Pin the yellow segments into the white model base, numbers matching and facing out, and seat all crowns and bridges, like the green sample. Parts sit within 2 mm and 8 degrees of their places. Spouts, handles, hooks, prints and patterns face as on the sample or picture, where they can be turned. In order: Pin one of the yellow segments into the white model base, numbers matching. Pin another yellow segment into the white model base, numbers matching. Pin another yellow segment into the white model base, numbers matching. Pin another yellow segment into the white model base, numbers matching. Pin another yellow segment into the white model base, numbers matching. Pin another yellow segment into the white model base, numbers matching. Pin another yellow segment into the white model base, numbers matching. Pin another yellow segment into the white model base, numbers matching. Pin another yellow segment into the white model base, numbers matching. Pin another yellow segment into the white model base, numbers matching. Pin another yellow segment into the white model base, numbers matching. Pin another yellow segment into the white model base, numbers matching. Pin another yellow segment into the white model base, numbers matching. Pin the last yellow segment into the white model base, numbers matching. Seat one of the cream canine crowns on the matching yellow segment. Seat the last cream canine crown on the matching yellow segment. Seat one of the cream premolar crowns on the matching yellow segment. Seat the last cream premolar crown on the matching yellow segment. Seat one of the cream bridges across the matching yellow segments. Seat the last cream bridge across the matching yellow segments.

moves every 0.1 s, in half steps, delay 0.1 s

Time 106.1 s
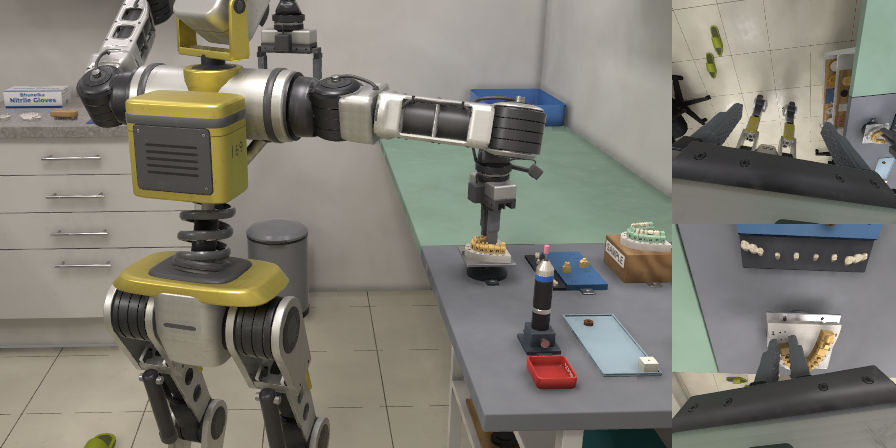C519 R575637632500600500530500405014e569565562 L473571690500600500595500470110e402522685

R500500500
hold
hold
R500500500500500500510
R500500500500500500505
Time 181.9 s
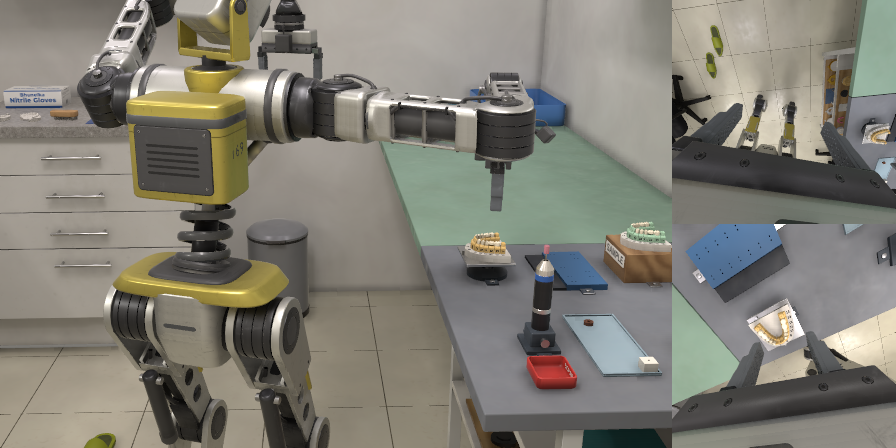C519 R575613619500600500479500402060e562562548 L473571690500600500595500470110e402523686

done
